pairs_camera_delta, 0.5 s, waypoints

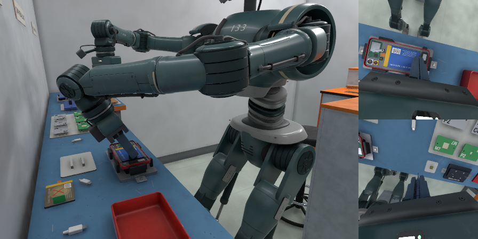R -255 -106 863, 3 96 28, -80 -15 58, 9. L -117 81 589, 46 76 45, 45 24 -86, 0. Base. Camera 290, -2 -96 -28

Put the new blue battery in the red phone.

R: position x=+0 y=+0 z=+0 grip=-9 | L: position x=+0 y=+4 z=+1 | base forward=+0 left=+0 turn_left=+0.0
